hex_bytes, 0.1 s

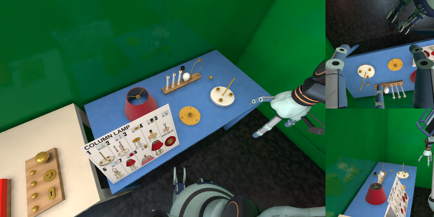R 397 452 204, 0 100 0, -97 0 23, 142, tips 0 -82 147, 71 41 147, -71 41 147. Base. Head 13 61. Camera 793, 0 87 49, 100 0 0

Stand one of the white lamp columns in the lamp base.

8008008008008008000008008008008008008008008008008937B48AA800800
